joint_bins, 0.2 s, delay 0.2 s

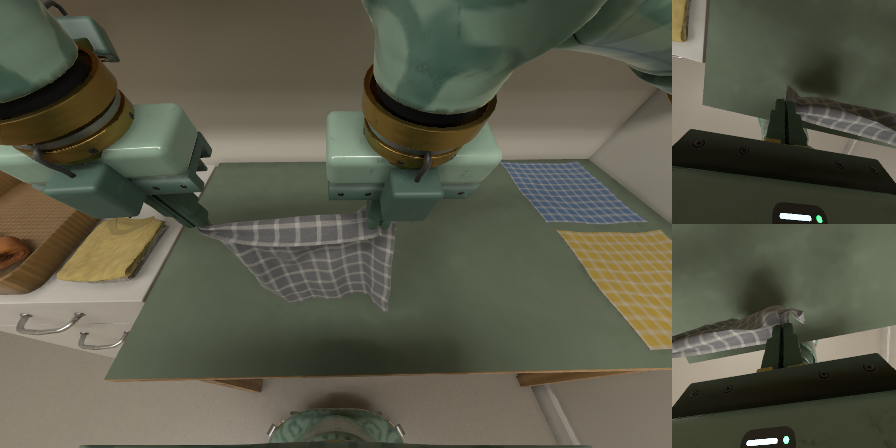R joints 121 20 -72 125 -122 130 60, 362 -49 1064, 24 1 -97, 2 -100 0, 2. L joints 148 47 -97 136 -97 104 -122, 363 163 1066, 24 -1 -97, 7 -100 2, 2. Torso joints 226. Base. Head 0 50. Camera 193 0 1255, 64 0 -77, 0 -100 0

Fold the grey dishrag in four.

126 130 122 124 123 123 123 0 123 127 123 122 121 125 125 1 128 128 128 128 128 128
